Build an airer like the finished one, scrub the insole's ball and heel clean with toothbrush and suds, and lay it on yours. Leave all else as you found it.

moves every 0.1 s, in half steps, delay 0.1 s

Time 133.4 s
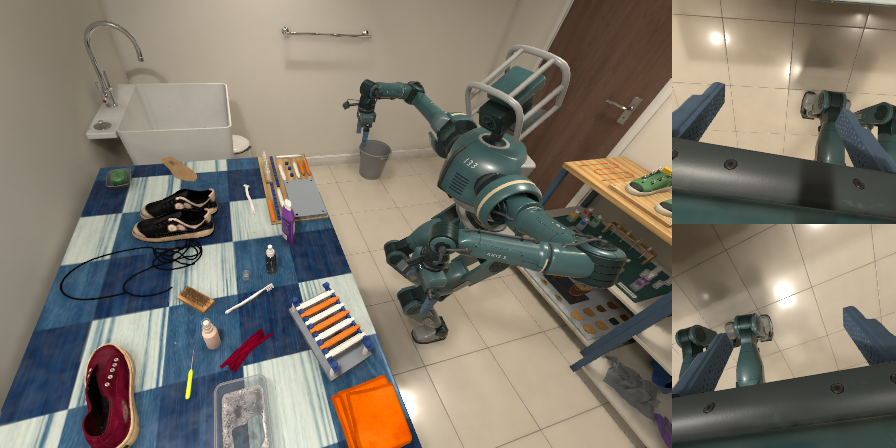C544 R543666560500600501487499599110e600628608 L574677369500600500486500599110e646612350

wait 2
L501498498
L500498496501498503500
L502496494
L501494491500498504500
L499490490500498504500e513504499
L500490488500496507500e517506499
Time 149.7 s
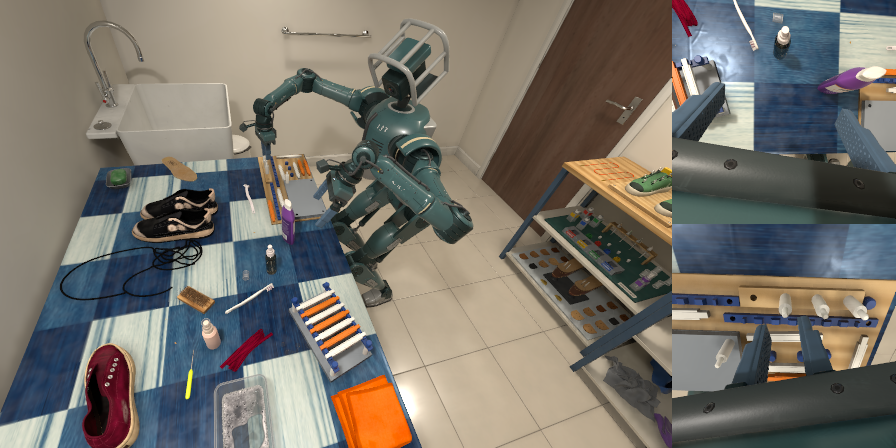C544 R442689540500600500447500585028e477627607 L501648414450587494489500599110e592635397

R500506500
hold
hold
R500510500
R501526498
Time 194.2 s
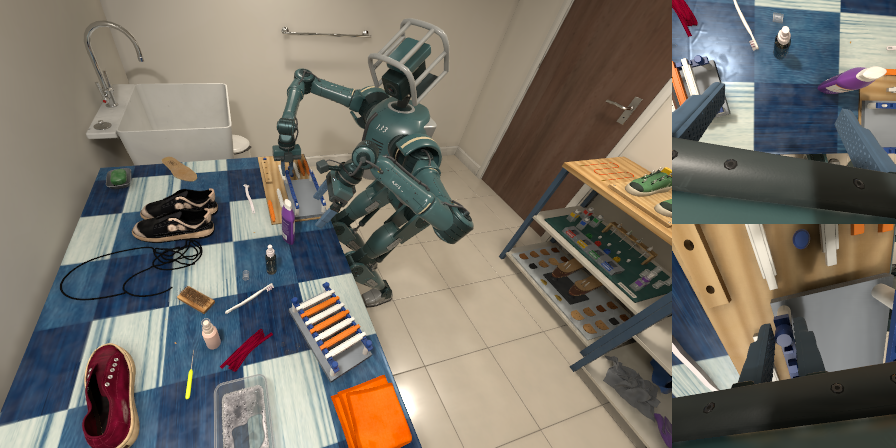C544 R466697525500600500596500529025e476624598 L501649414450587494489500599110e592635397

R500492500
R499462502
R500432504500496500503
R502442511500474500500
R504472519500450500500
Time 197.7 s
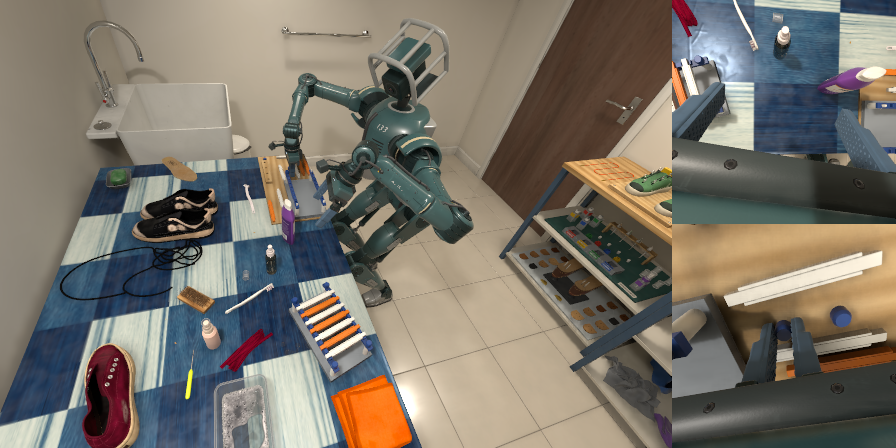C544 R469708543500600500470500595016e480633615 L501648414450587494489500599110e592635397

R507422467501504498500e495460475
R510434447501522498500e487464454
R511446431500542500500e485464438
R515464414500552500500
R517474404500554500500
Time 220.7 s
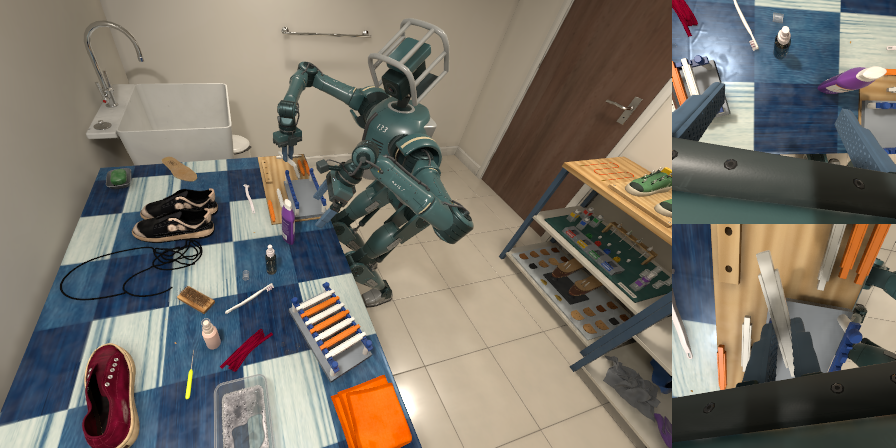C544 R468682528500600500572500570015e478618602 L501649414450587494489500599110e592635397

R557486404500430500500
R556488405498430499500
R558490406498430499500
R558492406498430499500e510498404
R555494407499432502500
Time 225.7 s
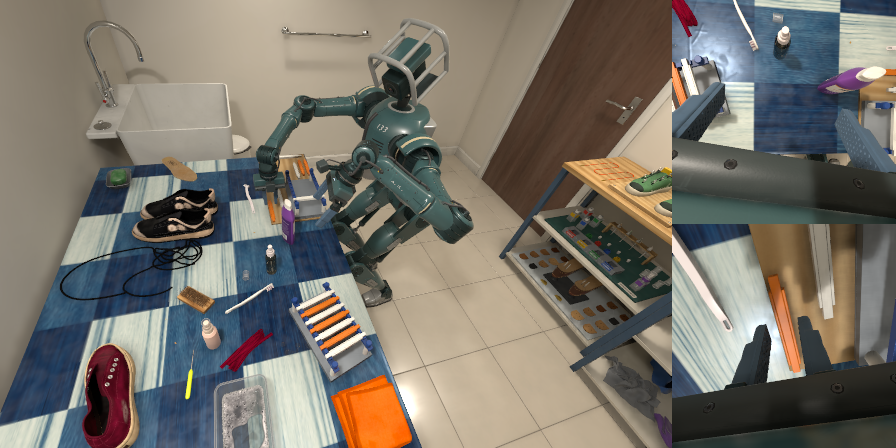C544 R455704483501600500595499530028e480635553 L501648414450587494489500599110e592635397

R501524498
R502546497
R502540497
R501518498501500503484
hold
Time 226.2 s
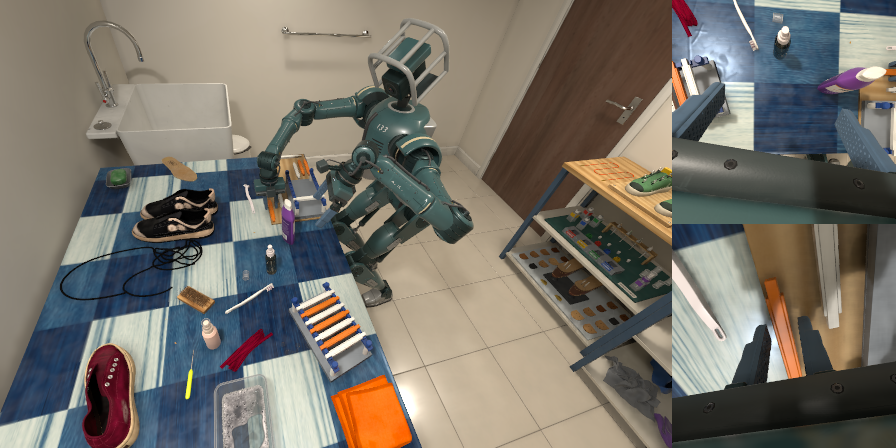C544 R456710483501600500595499531028e480639552 L501649414450587494489500599110e592635397

R501500498500500500500
hold
R500494500
R502464501
R504432500500500500496
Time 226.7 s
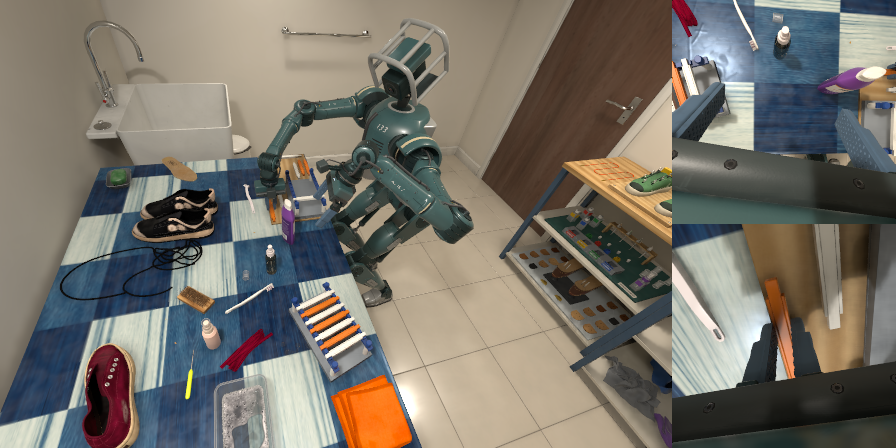C544 R456710482500600500595500531015e480639552 L501648414450587494489500599110e592635397

R513416501500496500500
R521422504500488500500
R526440505500468500500
R527458506500448500500
R534472506500436500500
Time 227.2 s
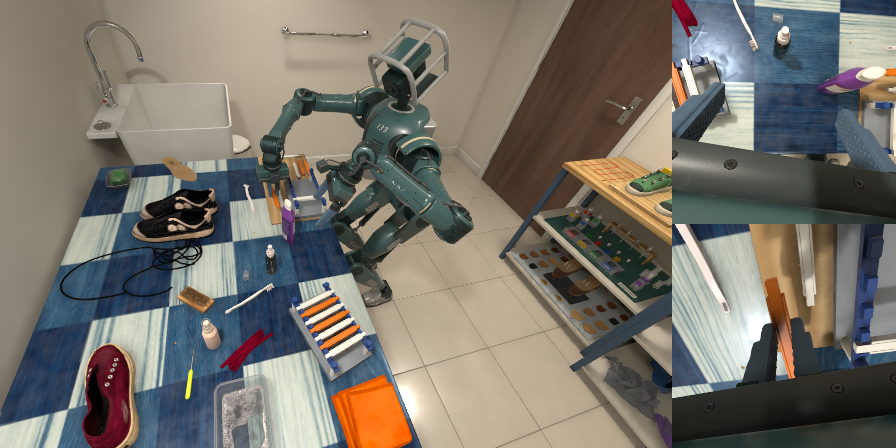C544 R459692483499600500591501540015e479628556 L501648414450587494489500599110e592635397

R540478509500434500500
R546484510500432500500e496484521
R547486511500434500500e496484517
R548488510501434498500e497490515
R547490509501434498500e498494511
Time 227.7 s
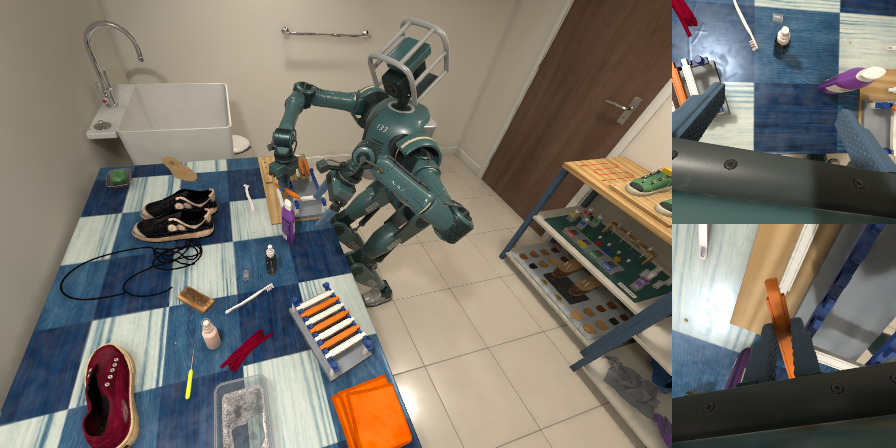C544 R470687486499600500553501585015e478624561 L501648414450587494489500599110e592635397

R547490509500434500500
R544492509500434500500
R540496509500434500500
R536502507501436498500
R534518506501450498500
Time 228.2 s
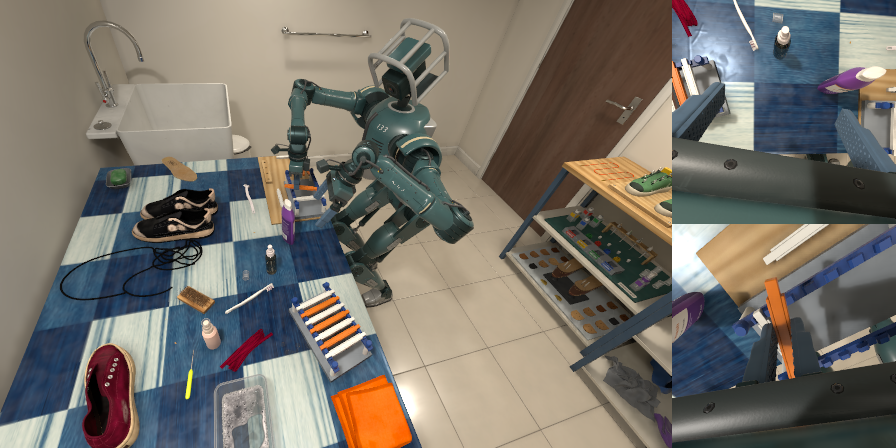C544 R482685488499600500496500600015e477623564 L501648414450587494489500599110e592635397

R532534506500468500500
R520528506498486499500
hold
R500500500500500500500
hold
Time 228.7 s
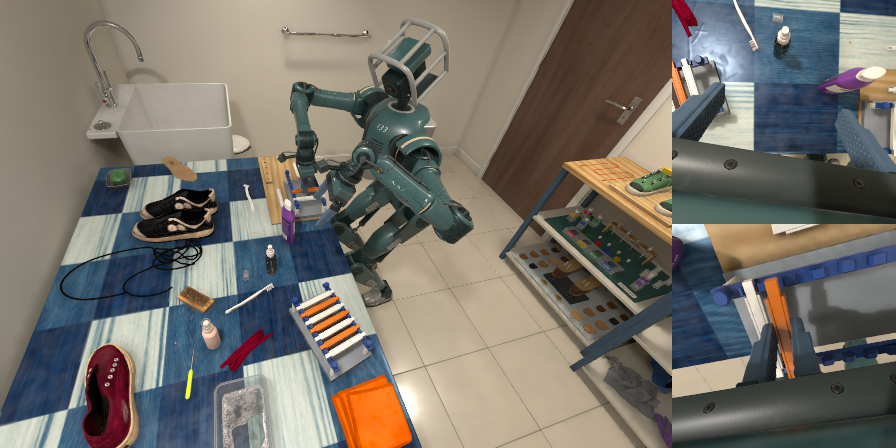C544 R488689489500600499470501596015e477626564 L501648414450587494489500599110e592635397

hold
R498504503
R497510505
R498512503
R500512500
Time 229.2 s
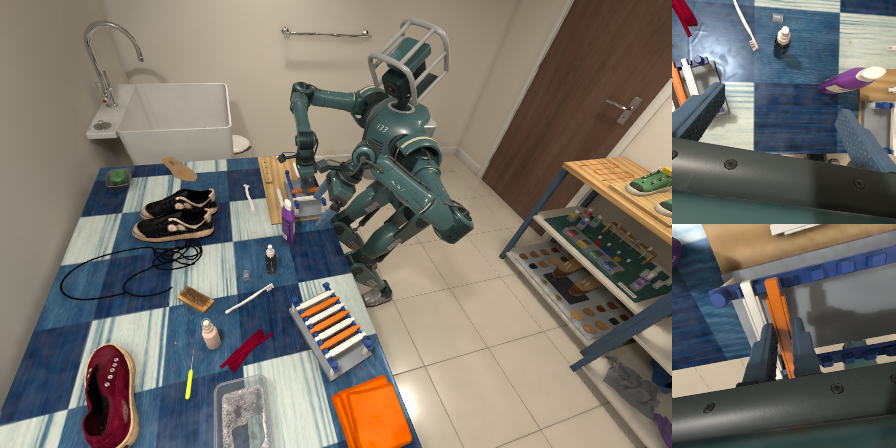C544 R487690490500600500470500596015e477626565 L501648414450587494489500599110e592635397

R500514500
R500520500
R500518500
R501512498
R501506498
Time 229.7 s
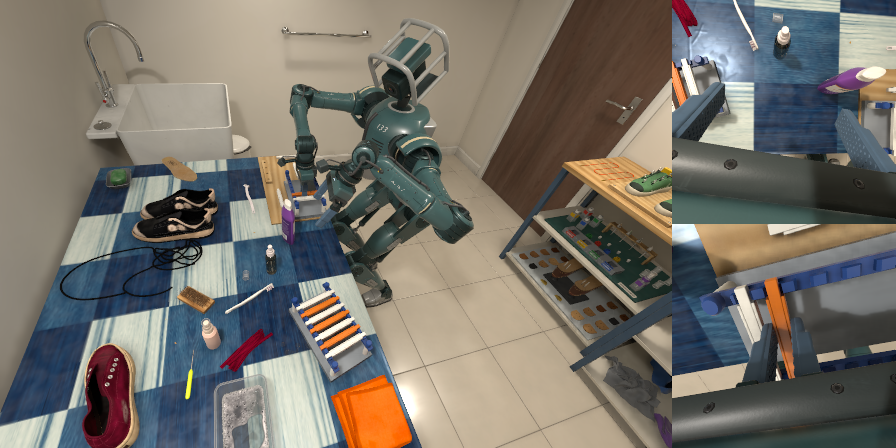C544 R487694490500600500470500596015e476628564 L501648414450587494489500599110e592635397

hold
hold
R500502500500500500510
R499502502500500500503
hold
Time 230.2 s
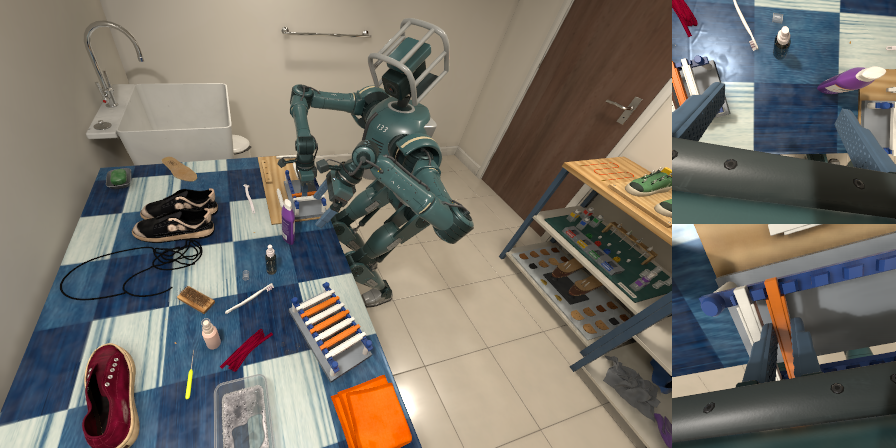C544 R487695490500600500470500596018e476628564 L501648414450587494489500599110e592635397

R501500498
R501488498
R500476504498500499510
R490474534
R483482567
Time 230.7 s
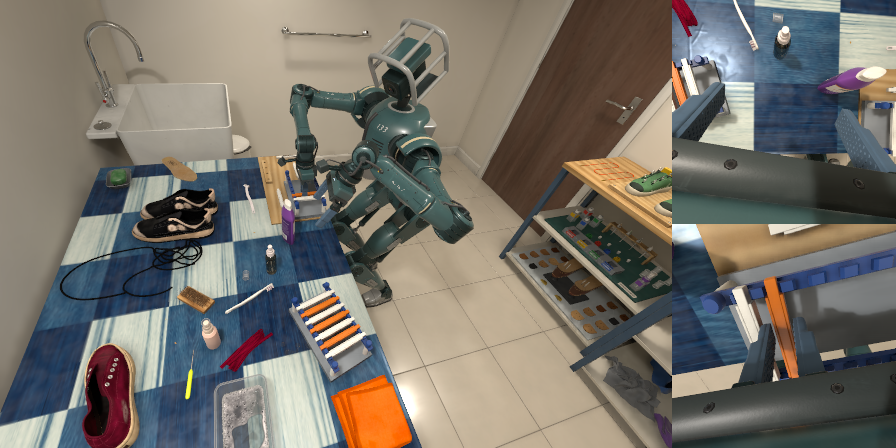C544 R487693490500600499470501596024e476628565 L501648414450587494489500599110e592635397

R475492591e490484586
R474500600
R473504604502500501500
R472506606
R471506605
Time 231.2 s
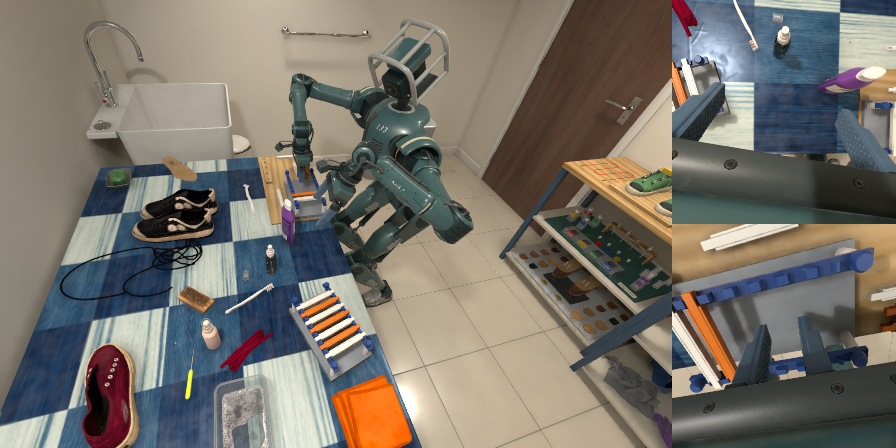C544 R481691512500600499470501595028e474625588 L501648414450587494489500599110e592635397

R472508606
R473510604
R473512604
R472514603e540506593
R472518603
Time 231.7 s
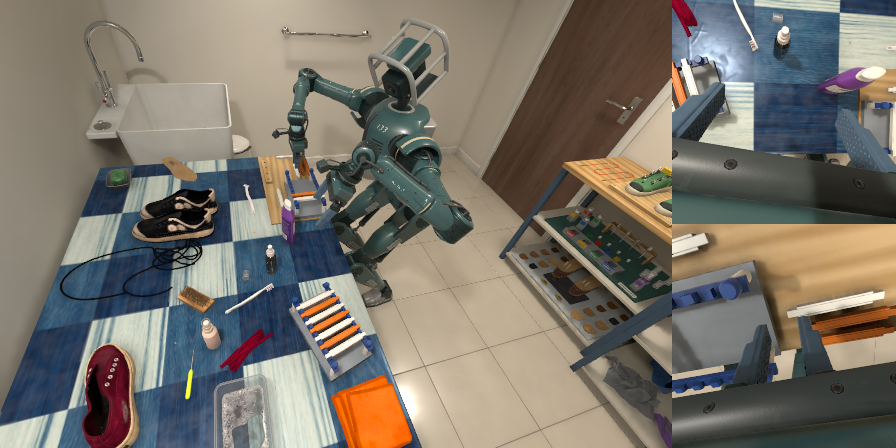C544 R474693539499600499470501595028e480628615 L501648414450587494489500599110e592635397

R472518603
R473520604
R473520604
R473522601
R475530591503500499500
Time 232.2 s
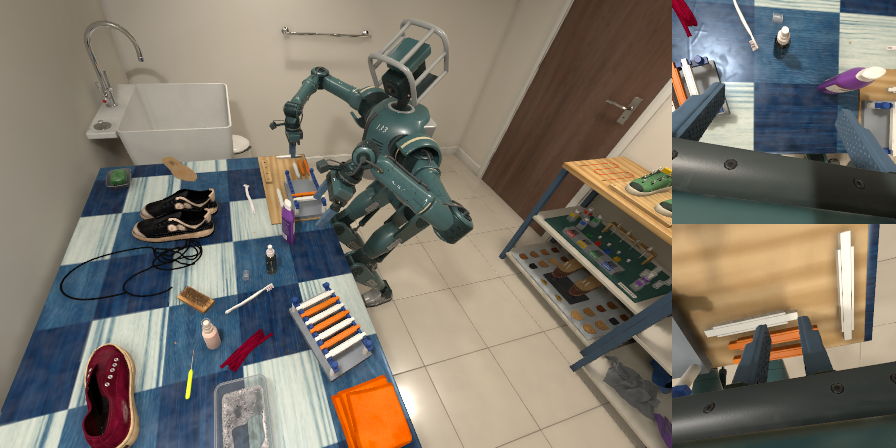C544 R467698566500600499470501595028e494632637 L501648414450587494489500599110e592635397

R480534575
R488522545
R496508517
hold
hold
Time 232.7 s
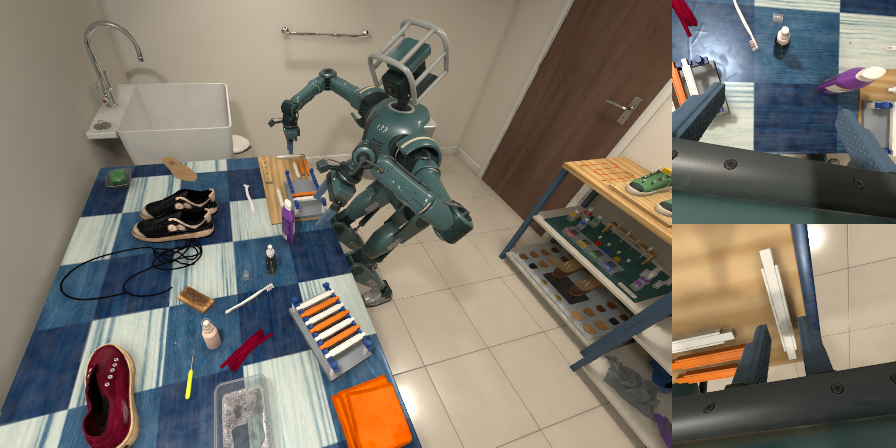C544 R462703582500600500470500595028e503636645 L501648414450587494489500599110e592635397

R499512497
R500526496e491498492
R499534497
R498530499
R500520500
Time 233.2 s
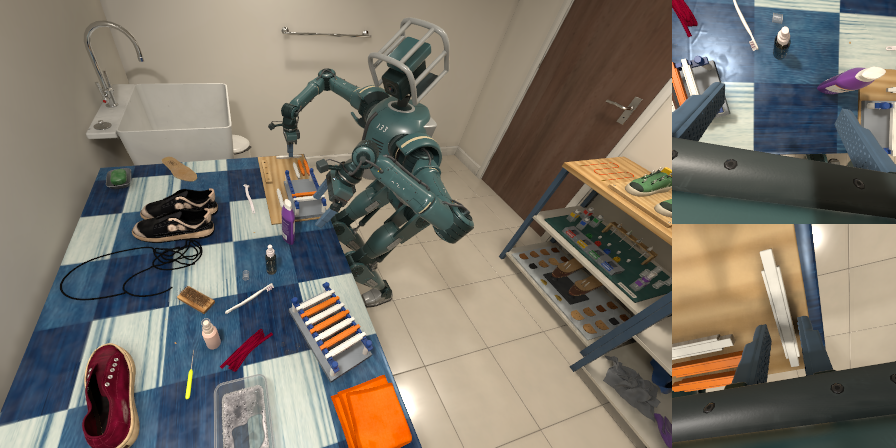C544 R462708581500600500470500595028e501635644 L501648414450587494489500599110e592635397

R500508500
R500502500
hold
R500500500500500500484
hold
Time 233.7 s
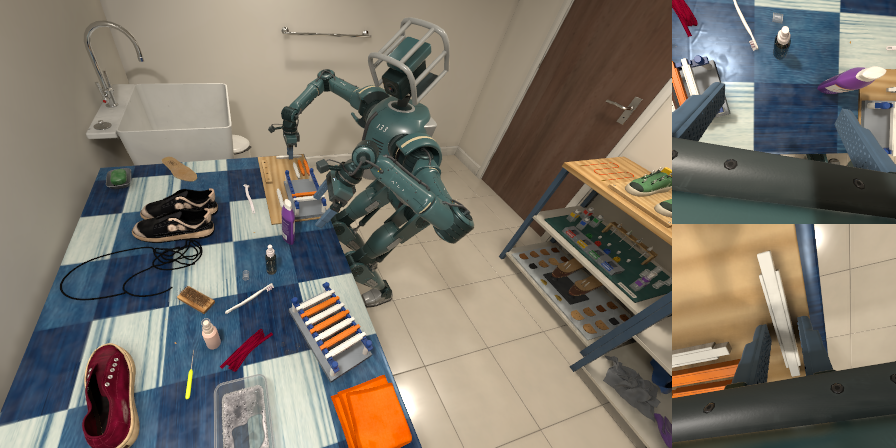C544 R462710581500600500470500595028e501636644 L501648414450587494489500599110e592635397

hold
hold
R501494498
R503464492
R505432482500500500496
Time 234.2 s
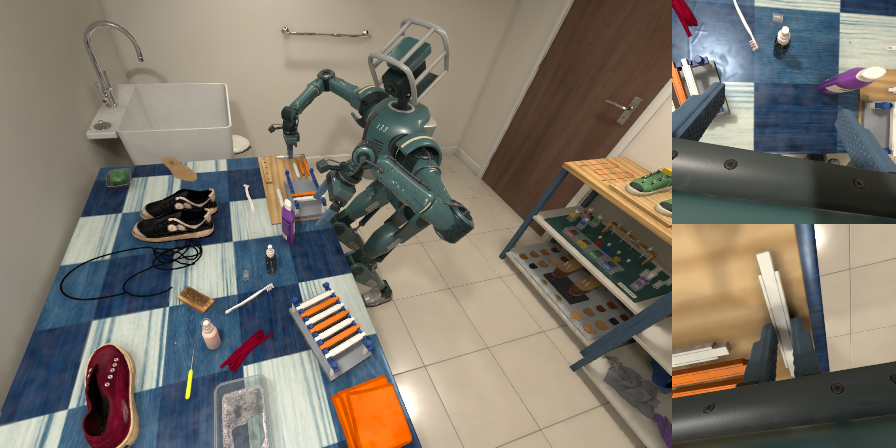C544 R462710581500600500470500595015e501636644 L501648414450587494489500599110e592635397

R512422460
R520432439
R527452417e458472458
R531466404e446470439
R534476396
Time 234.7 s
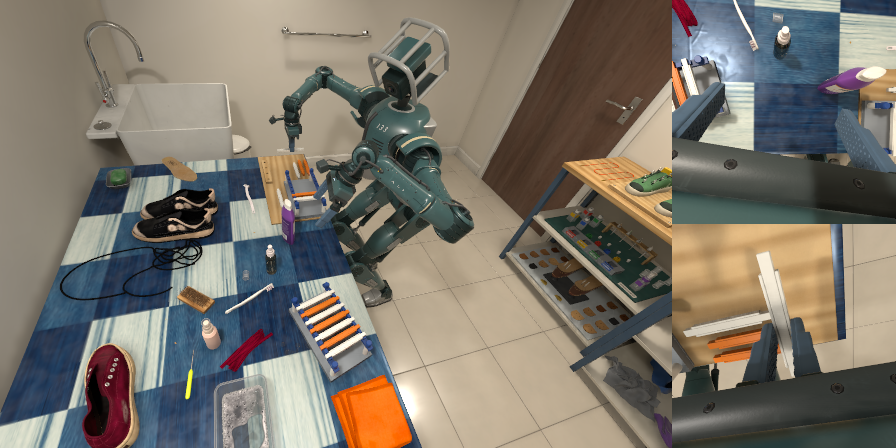C544 R466694569500600500470500595015e496631639 L501648414450587494489500599110e592635397

R535482394
R535488394
R533490393
R533490393e459482402
R536490392e466480397
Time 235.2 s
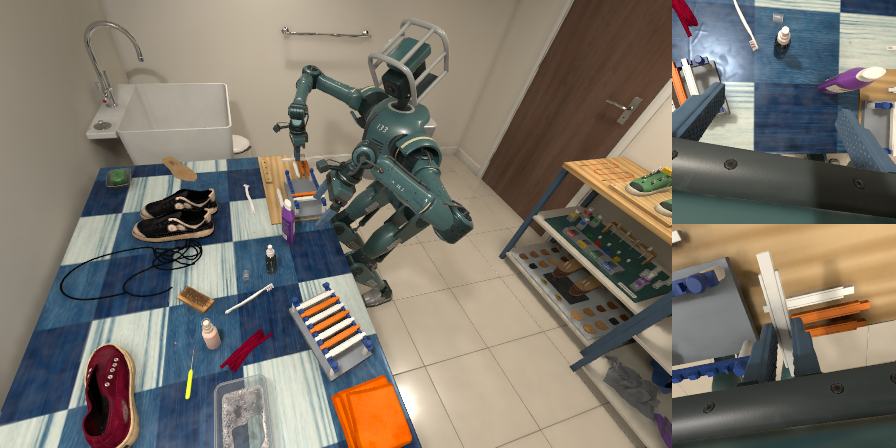C544 R475689542500600501470499595015e481626617 L501648414450587494489500599110e592635397

R536492392e473484394
R533492393e481492390
R533494393e488494393
R535498394e496496395
R532506402
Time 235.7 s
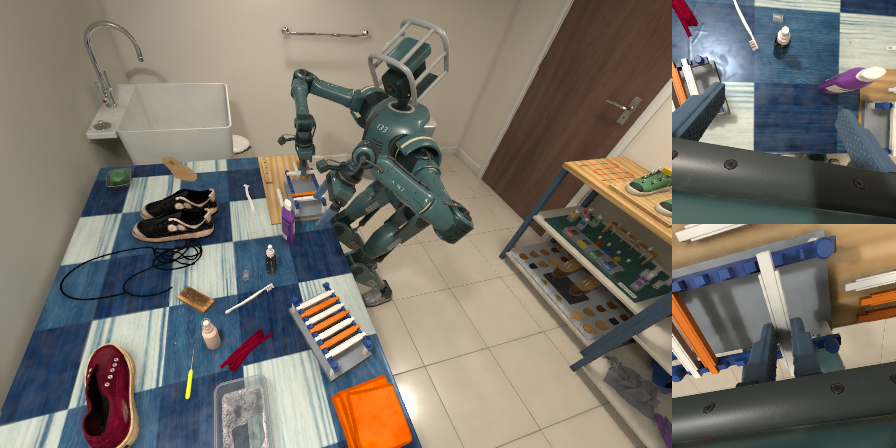C544 R485687514500600501470499596015e475622588 L501649414450587494489500599110e592635397

R528514416
R516512449
hold
R498500499
hold
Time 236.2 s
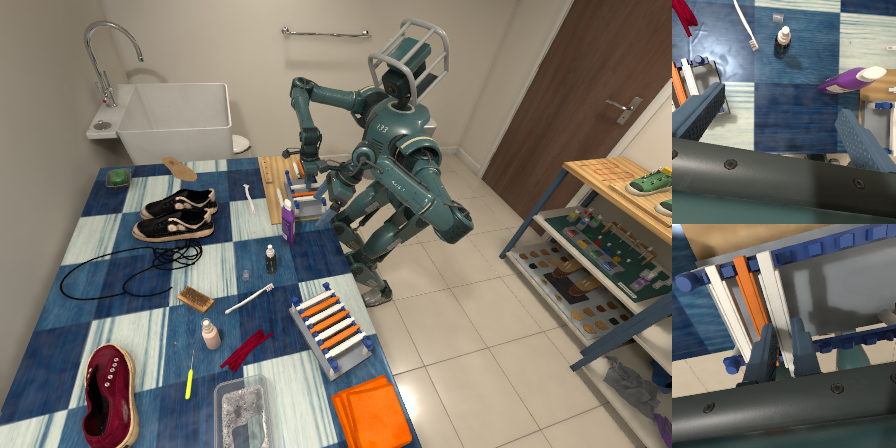C544 R491689497500600501470499595015e476624570 L501648414450587494489500599110e592635397

R499502502
R501510503
R498518503
R499524502
R500522500
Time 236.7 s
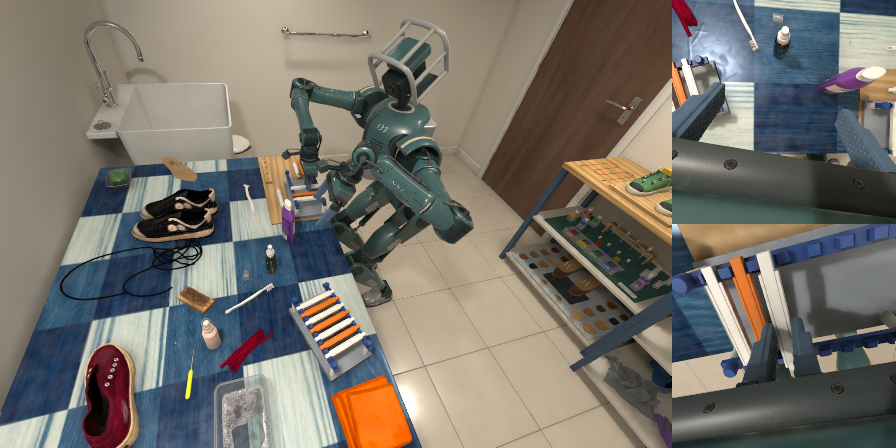C544 R490691497500600500470500595015e475625571 L501648414450587494489500599110e592635397

R501518498
R501512498
R500506500
R500504500
hold
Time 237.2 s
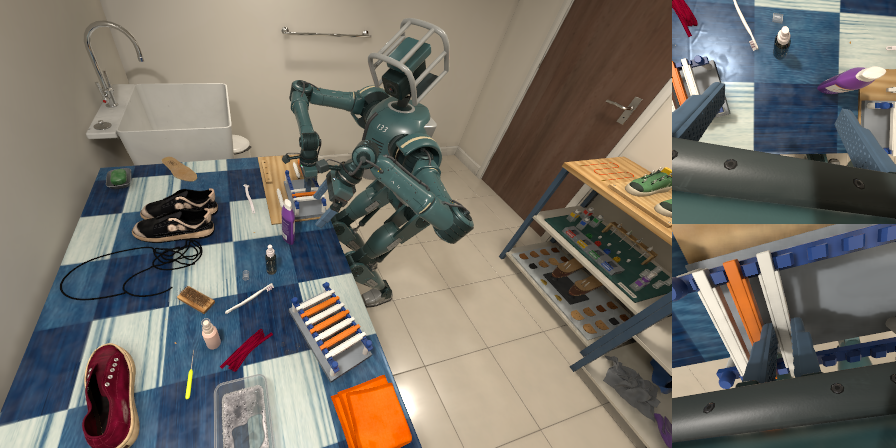C544 R490695497500600500470500595015e475627570 L501648414450587494489500599110e592635397

hold
R500504500500500500510
R499502502500500500503
hold
R500498500
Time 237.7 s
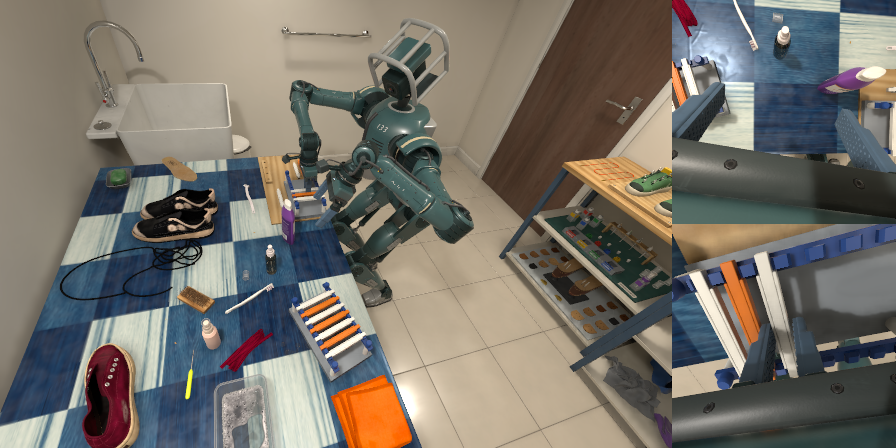C544 R490695497500600500470500596018e475627570 L501648414450587494489500599110e592635397

R500488500
R500476504500500500482
R496466524500506500500
R491464547500514500500
R488474559500536500500
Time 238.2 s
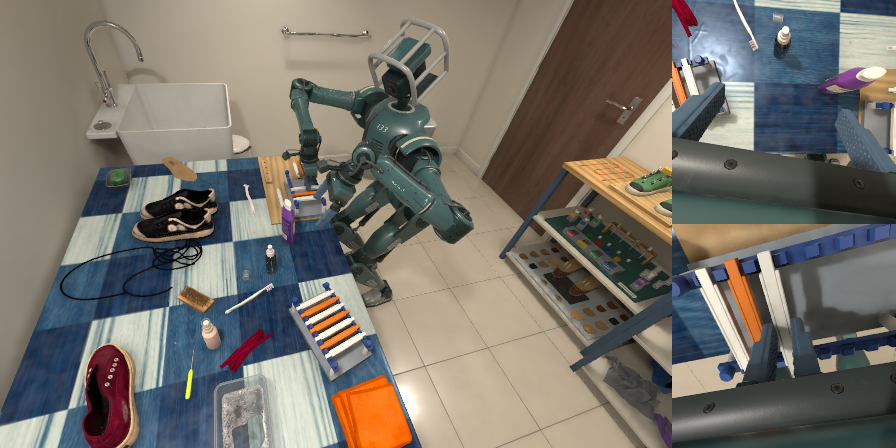C544 R490691499500600500472500596015e475624573 L501648414450587494489500599110e592635397

R488490563500556500500
R487502572500568500500e503486573
R485506586500570500500
R483508593501570498500
R483512596501570498500
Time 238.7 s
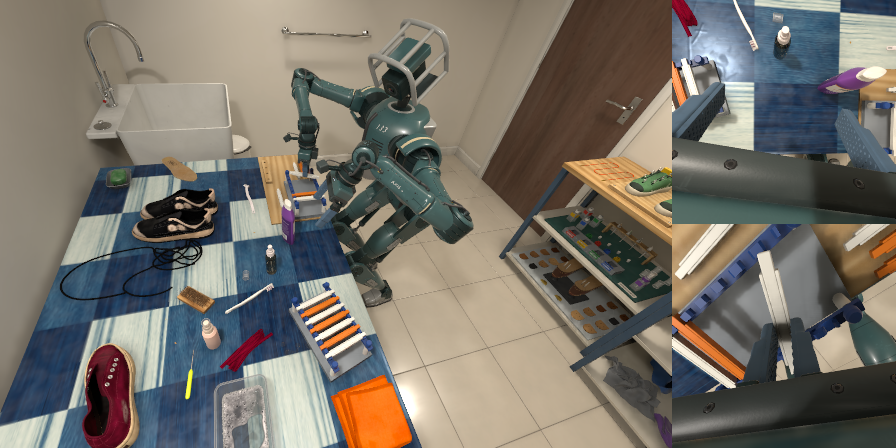C544 R486688517499600500519500598015e475621592 L501649414450587494489500599110e592635397

R481518595501568498500
R481520595500568500500
R483524593502570501500e533510593
R485526590503570499500e537510583
R486524577503568499500e535510568
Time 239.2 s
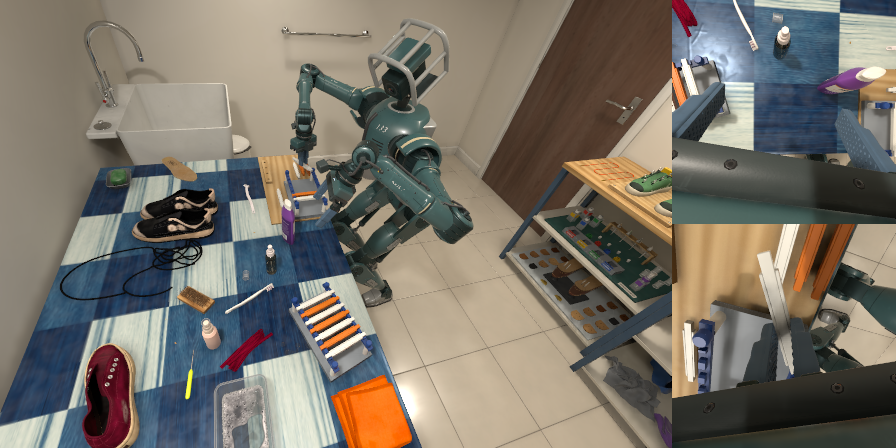C544 R482693542500600499573501568015e482623617 L501648414450587494489500599110e592635397

R489526565501564498500
R490538556502542501500
R491550551502518501500
R494538532500504500500
hold
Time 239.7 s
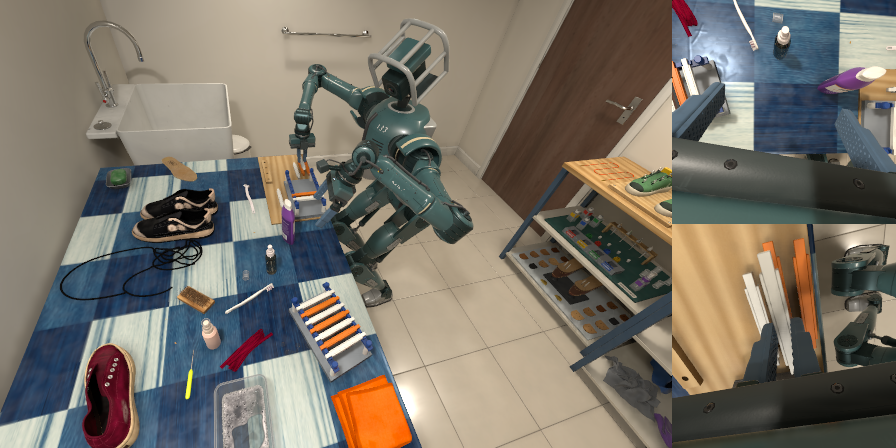C544 R479702559500600500595500530015e490629631 L501648414450587494489500599110e592635397

hold
hold
R500500500
hold
R500482496500500500506
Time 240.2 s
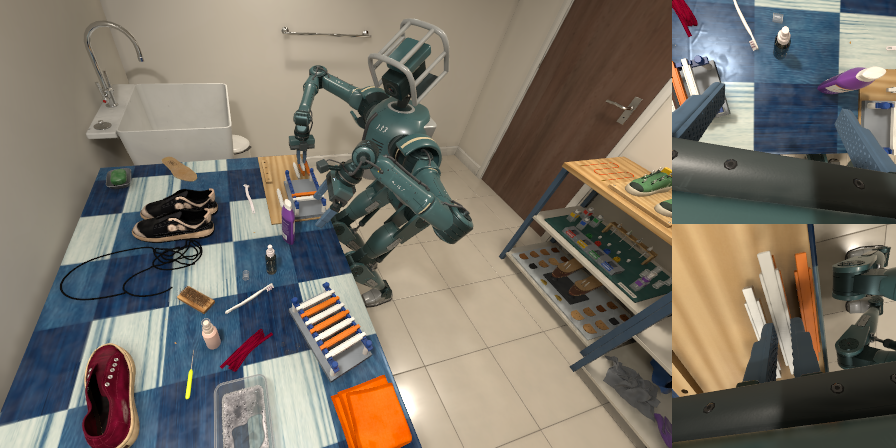C544 R478704560500600500595500530015e491630633 L501648414450587494489500599110e592635397

R501450487
R504432472500494500500
R507438459500480500500
R509454449500464500500e475466453
R510468440500448500500
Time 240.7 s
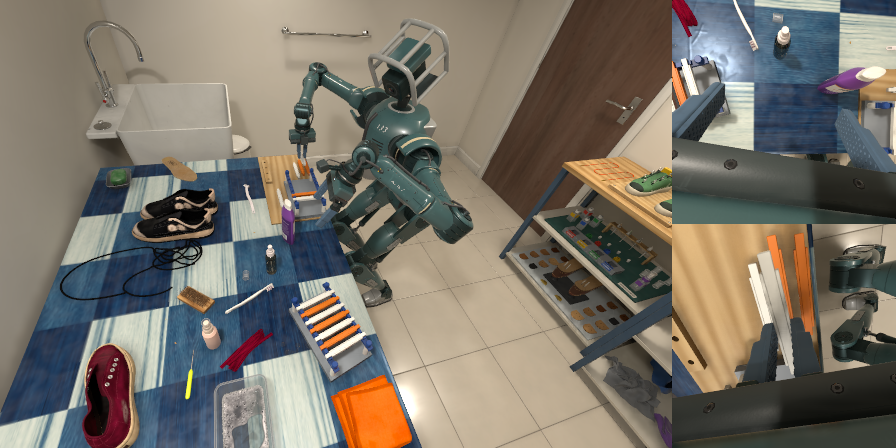C544 R479692555500600500593500536015e489625630 L501648414450587494489500599110e592635397

R513476428500438500500
R515482417498434499500
R515484410498434499500
R516486408499434502500
R517488407499434502500
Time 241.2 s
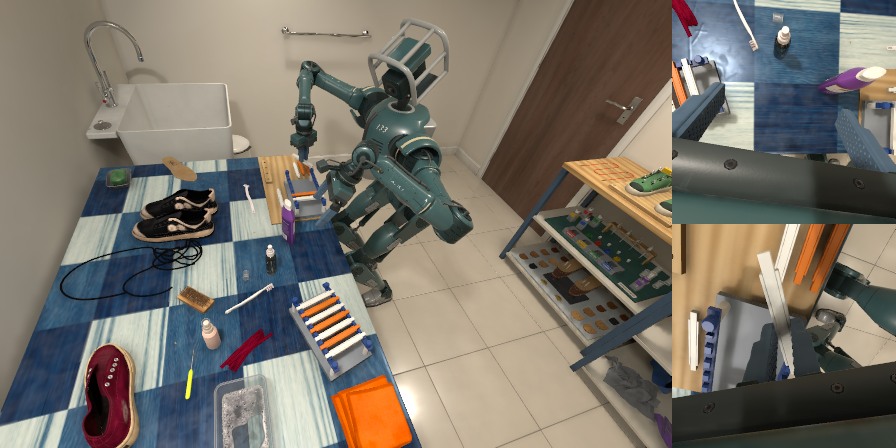C544 R483686536500600500562500578015e480620611 L501648414450587494489500599110e592635397

R517490407498434499500e481494407
R516492408498434499500e488496409
R516494413499434502500
R514498423499434502500
R511502435498434499500
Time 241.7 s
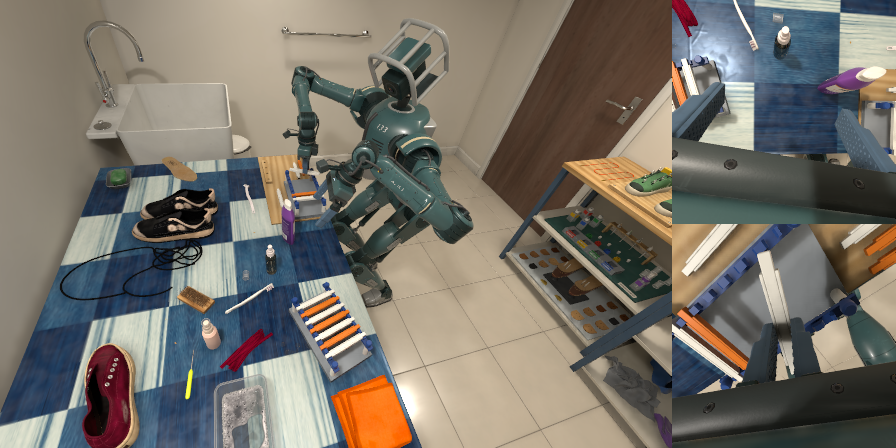C544 R487684512500600500507500600015e476619587 L501648414450587494489500599110e592635397

R509516446498448499500
R508536448499472502500
R507538459499490502500
R504522479
hold
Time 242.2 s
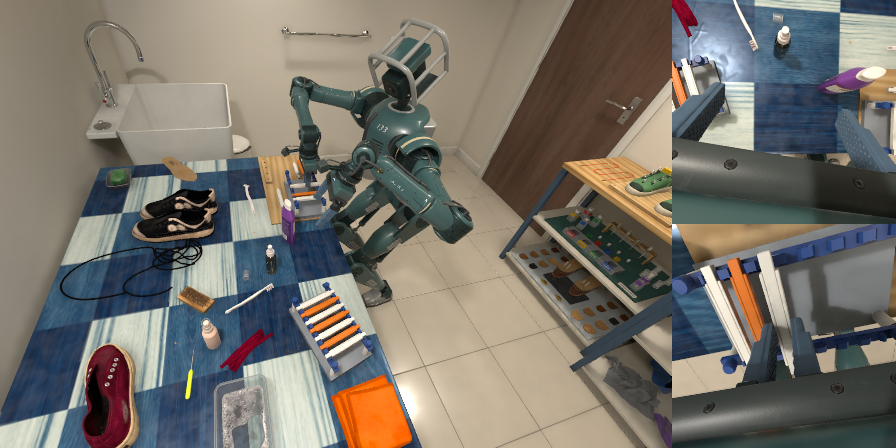C544 R490689498500600500470500596015e475624572 L501649414450587494489500599110e592635397

hold
hold
R501502503
R501506506
R500508504
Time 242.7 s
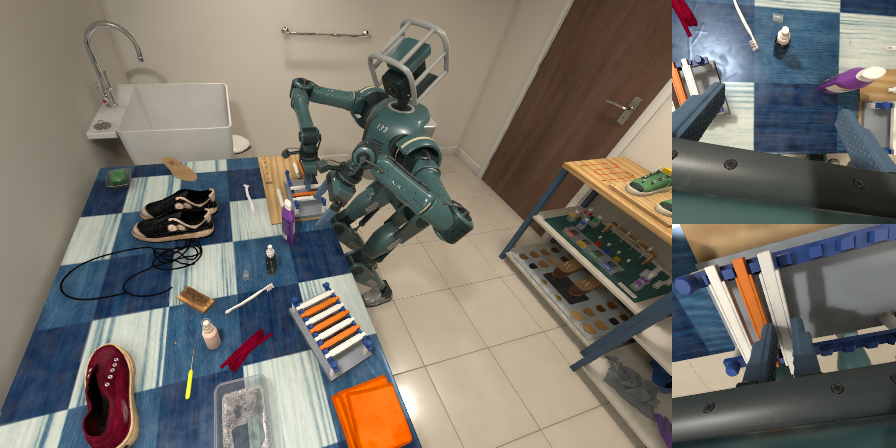C544 R490690497500600499470500596015e475624571 L501648414450587494489500599110e592635397

R499510502
R500516500
R500520500
R501518498
R501512498
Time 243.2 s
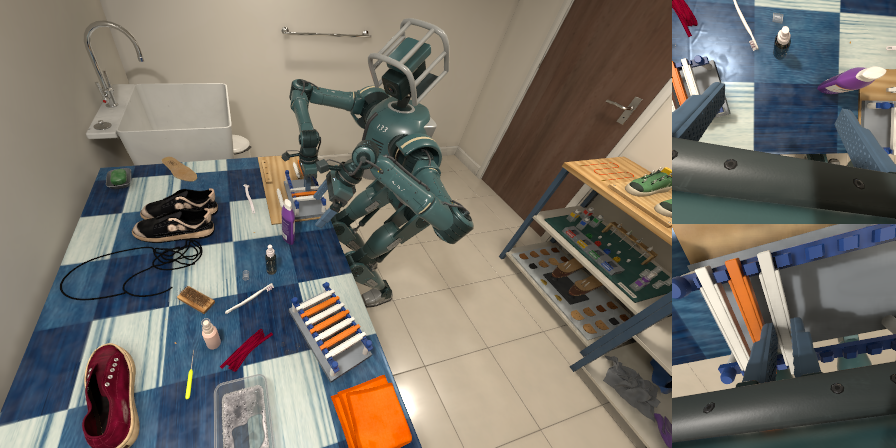C544 R490693498500600500471500596015e475626572 L501648414450587494489500599110e592635397

hold
hold
R500506500500500500510
R500502500500500500503
hold
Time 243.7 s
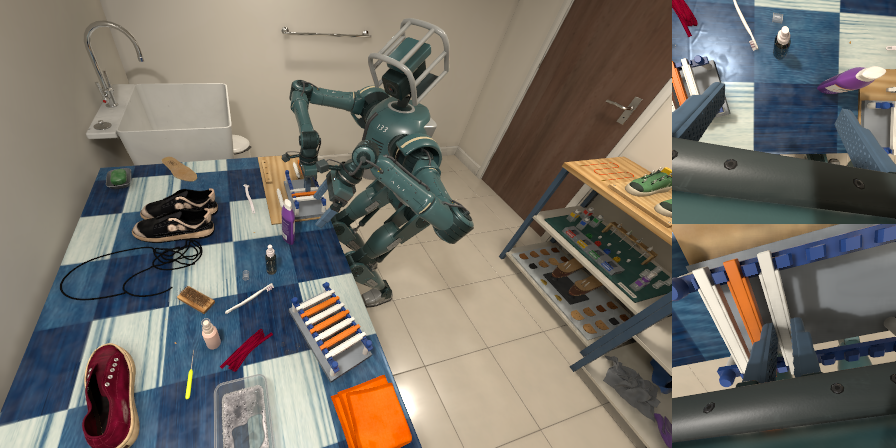C544 R490694498500600500470500596016e475627571 L501648414450587494489500599110e592635397

R500496500
R500486500
R500478507500500500505
R492476538
R486482574e496482573
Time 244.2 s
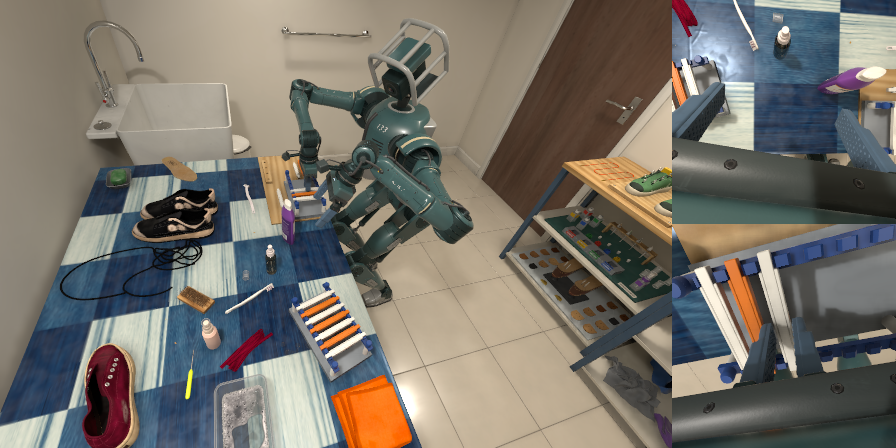C544 R490692498500600500470500596019e475626572 L501648414450587494489500599110e592635397

R481494600e497488600
R481504607e502498611
R480512608e509506611
R479516610e518508612
R482520610
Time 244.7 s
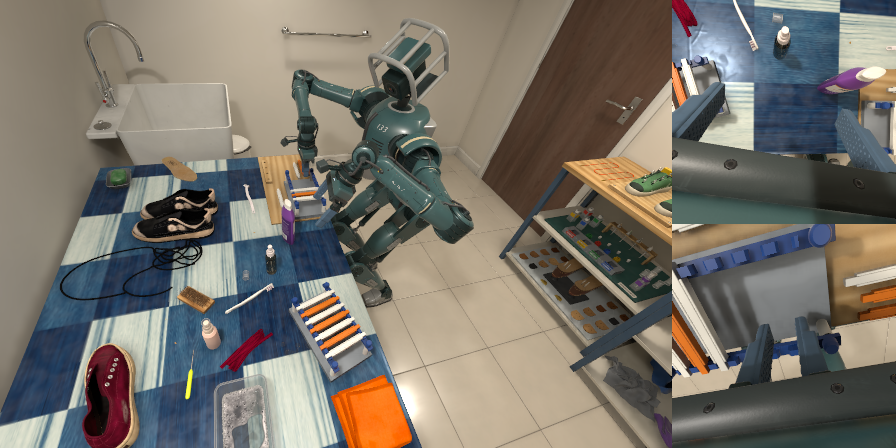C544 R485691522500600499470501596023e475624597 L501648414450587494489500599110e592635397

R482524610
R481530607
R481534604
R483540593
R487544580e542518560
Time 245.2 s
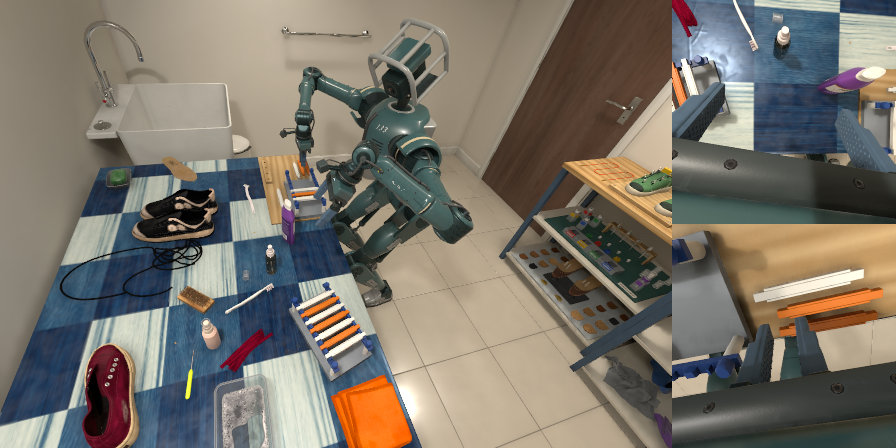C544 R480697550500600499470501596023e485629625 L501648414450587494489500599110e592635397

R494532546e524508530
R496512517e507502507
Re499502497
R498498499
hold
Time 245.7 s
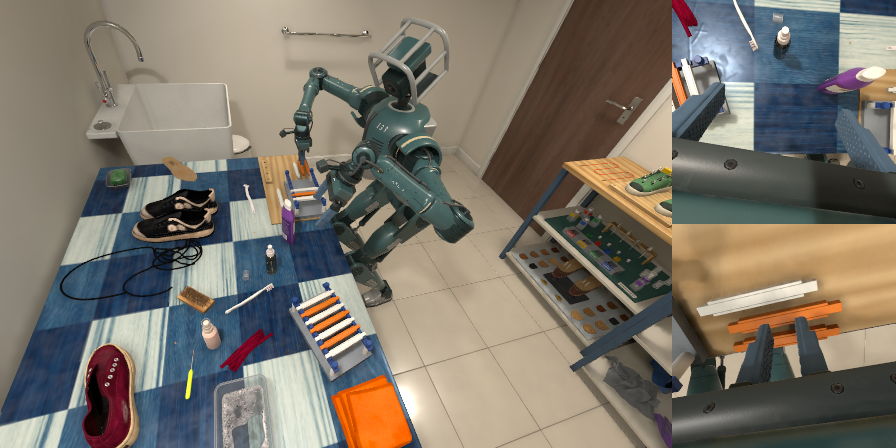C544 R478704561500600500470500595023e491632634 L501648414450587494489500599110e592635397

hold
hold
R498518499
R499534497
R501534498
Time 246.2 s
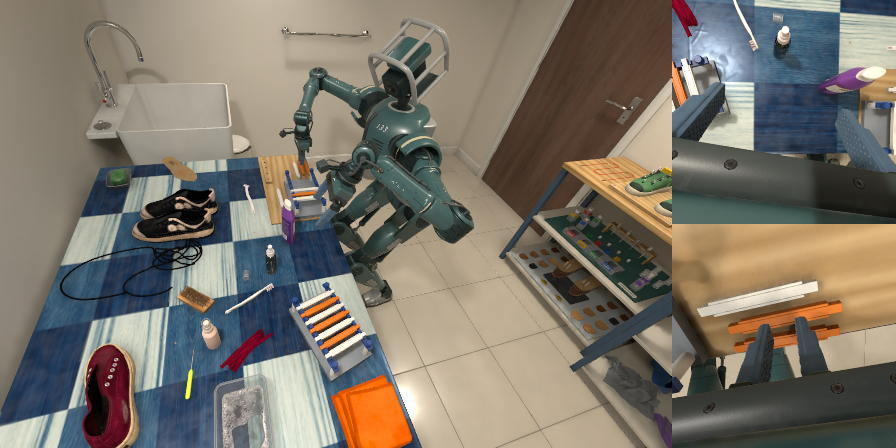C544 R478705560500600500470500596023e491632633 L501648414450587494489500599110e592635397

R499520502
R498508511
R495506518
R494506525
R493506526
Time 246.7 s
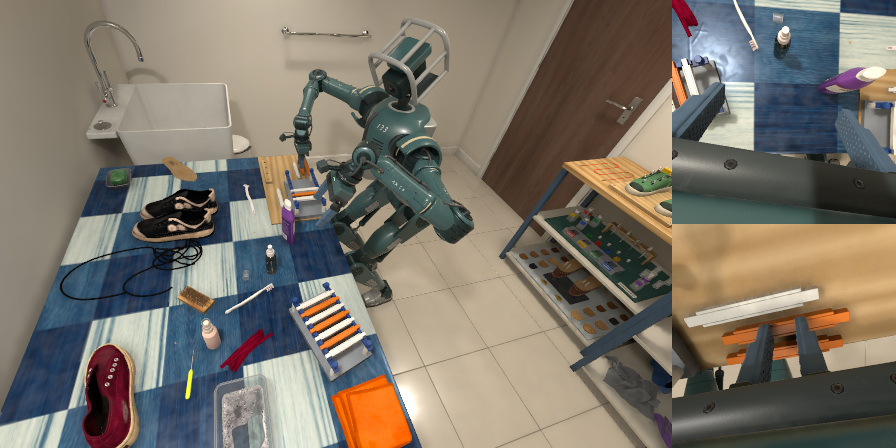C544 R478709562500600499470500596023e491634634 L501648414450587494489500599110e592635397

R492506528501500498500
R493506526
R493506526
R494506527
R493506526
